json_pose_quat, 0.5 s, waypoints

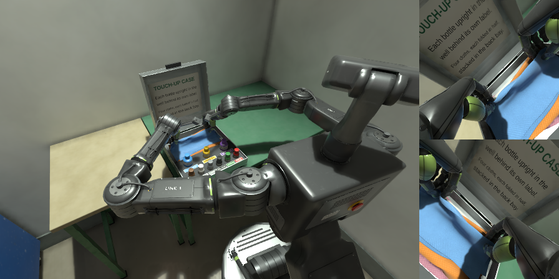R 525 160 857, 3 2 -100, 93 36 4, 0, tips 16 42 122, 21 57 125, 4 57 125, -12 54 122, -28 55 109. L 497 334 859, 4 -2 -100, -100 4 -4, 0, tips 15 -44 123, 21 -57 126, 4 -55 125, -13 -51 121, -28 -52 109. Base. Camera -196 409 1497, 69 -24 -68, -33 -94 -1
{"right": {"position": [0.525, 0.160, 0.857], "rotation": [0.007, 0.565, 0.825, 0.017], "gripper": 0.000, "thumb": [0.016, 0.042, 0.122], "index": [0.021, 0.057, 0.125], "middle": [0.004, 0.057, 0.125], "ring": [-0.012, 0.054, 0.122], "little": [-0.028, 0.055, 0.109]}, "left": {"position": [0.497, 0.334, 0.859], "rotation": [0.006, -0.694, 0.720, -0.019], "gripper": 0.000, "thumb": [0.015, -0.044, 0.123], "index": [0.021, -0.057, 0.126], "middle": [0.004, -0.055, 0.125], "ring": [-0.013, -0.051, 0.121], "little": [-0.028, -0.052, 0.109]}, "base": [0.000, 0.000, 0.000]}

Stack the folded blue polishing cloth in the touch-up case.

{"right": {"position": [0.533, 0.162, 0.858], "rotation": [0.012, 0.565, 0.824, 0.029], "gripper": 0.003, "thumb": [0.015, 0.037, 0.123], "index": [0.021, 0.059, 0.125], "middle": [0.004, 0.060, 0.125], "ring": [-0.012, 0.060, 0.122], "little": [-0.028, 0.061, 0.109]}, "left": {"position": [0.506, 0.335, 0.859], "rotation": [0.016, -0.694, 0.720, -0.028], "gripper": 0.011, "thumb": [0.015, -0.032, 0.125], "index": [0.021, -0.062, 0.126], "middle": [0.004, -0.062, 0.125], "ring": [-0.013, -0.063, 0.121], "little": [-0.028, -0.062, 0.109]}}
